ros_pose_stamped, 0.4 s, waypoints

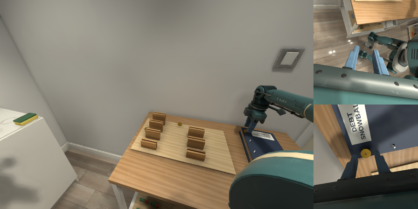R 307 -718 854, -1 -1 -100, -65 76 0, 40. L 399 208 1132, -6 -56 -83, -91 -32 27, 32. Base. Head -28 30. Camera 109 -43 1282, 76 -41 -50, -48 -88 0
right_pose: {position: {x: 0.3070, y: -0.7178, z: 0.8536}, orientation: {x: 0.346, y: -0.938, z: 0.002, w: 0.004}}
right_gripper: {position: 0.0398}
left_pose: {position: {x: 0.3993, y: 0.2082, z: 1.1325}, orientation: {x: 0.800, y: -0.523, z: 0.136, w: 0.260}}
left_gripper: {position: 0.0324}
base: {forward: 0.0000, left: 0.0000, turn_left: 0.000}
head: {pan: -0.497, tilt: 0.520}

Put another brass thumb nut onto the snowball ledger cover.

right_pose: {position: {x: 0.3531, y: -0.6682, z: 0.8583}, orientation: {x: 0.573, y: -0.820, z: 0.003, w: 0.003}}
right_gripper: {position: 0.0405}
left_pose: {position: {x: 0.3993, y: 0.2082, z: 1.1321}, orientation: {x: 0.800, y: -0.523, z: 0.136, w: 0.260}}
